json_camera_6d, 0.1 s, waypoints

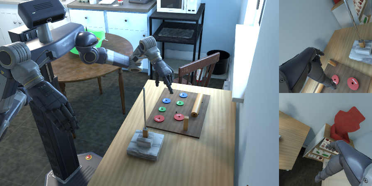R -244 87 791, 4 83 56, 84 28 -46, 96, tips 15 -12 123, 21 106 124, 4 106 125, -13 107 122, -28 104 102. L 124 -25 1272, 16 86 48, -55 -33 77, 72, tips 15 12 123, 15 -105 124, 6 -44 75, -10 -40 66, -21 -39 60. Base. Camera 933, -4 -83 -56
{"right": {"position": [-0.244, 0.087, 0.791], "rotation": [0.538, -0.492, 0.685, 0.842, 0.276, -0.463], "gripper": 0.096, "thumb": [0.015, -0.012, 0.123], "index": [0.021, 0.106, 0.124], "middle": [0.004, 0.106, 0.125], "ring": [-0.013, 0.107, 0.122], "little": [-0.028, 0.104, 0.102]}, "left": {"position": [0.124, -0.025, 1.272], "rotation": [-0.822, 0.388, -0.417, -0.546, -0.327, 0.772], "gripper": 0.072, "thumb": [0.015, 0.012, 0.123], "index": [0.015, -0.105, 0.124], "middle": [0.006, -0.044, 0.075], "ring": [-0.010, -0.040, 0.066], "little": [-0.021, -0.039, 0.060]}, "base": [0.000, 0.000, 0.000]}

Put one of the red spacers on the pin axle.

{"right": {"position": [-0.244, 0.088, 0.790], "rotation": [0.538, -0.491, 0.685, 0.842, 0.275, -0.464], "gripper": 0.096, "thumb": [0.015, -0.012, 0.123], "index": [0.021, 0.106, 0.124], "middle": [0.004, 0.106, 0.125], "ring": [-0.013, 0.107, 0.122], "little": [-0.028, 0.104, 0.102]}, "left": {"position": [0.101, 0.014, 1.325], "rotation": [-0.665, 0.182, -0.724, -0.737, -0.322, 0.595], "gripper": 0.072, "thumb": [0.015, 0.012, 0.123], "index": [0.015, -0.106, 0.124], "middle": [0.006, -0.044, 0.075], "ring": [-0.010, -0.040, 0.067], "little": [-0.021, -0.039, 0.060]}, "base": [0.000, 0.000, -0.001]}
